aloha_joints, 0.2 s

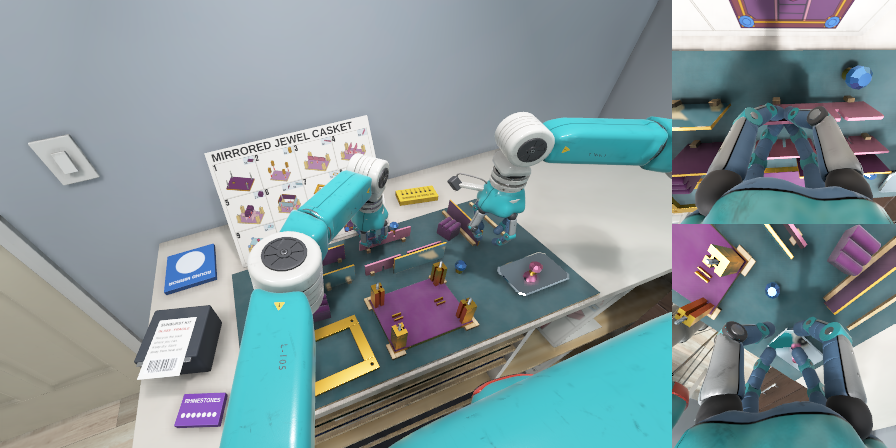R joints 80 62 -61 113 -84 95 -21, 425 -223 133, 0 1 -100, -1 -100 -1, 31, tips 0 -22 123, 23 0 123, 0 22 123, -22 0 123. L joints 94 9 -78 42 -89 79 5, 580 -22 53, 9 -6 -99, 69 -71 11, 3, tips 0 8 122, 8 0 122, 0 -9 122, -9 0 123. Torso joints 363. Base. Camera 93 191 611, 71 -19 -68, -33 -94 -9
[1.647, 0.150, -1.359, 0.725, -1.557, 1.387, 0.095, 0.03, 0.000, 0.008, 0.122, 0.008, 0.000, 0.122, 0.000, -0.009, 0.122, -0.009, 0.000, 0.123, 1.402, 1.090, -1.069, 1.980, -1.464, 1.662, -0.365, 0.25, 0.000, -0.022, 0.123, 0.023, 0.000, 0.123, 0.000, 0.022, 0.123, -0.022, 0.000, 0.123, 0.363, 0.000, 0.000, 0.000]

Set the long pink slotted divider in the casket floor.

[1.691, 0.207, -1.334, 0.815, -1.530, 1.438, 0.140, 0.00, 0.000, -0.006, 0.113, -0.013, 0.000, 0.108, 0.000, 0.011, 0.109, 0.014, 0.000, 0.108, 1.403, 1.089, -1.069, 1.980, -1.464, 1.662, -0.364, 0.24, 0.000, -0.022, 0.123, 0.023, 0.000, 0.123, 0.000, 0.022, 0.123, -0.022, 0.000, 0.123, 0.363, 0.000, 0.000, 0.000]
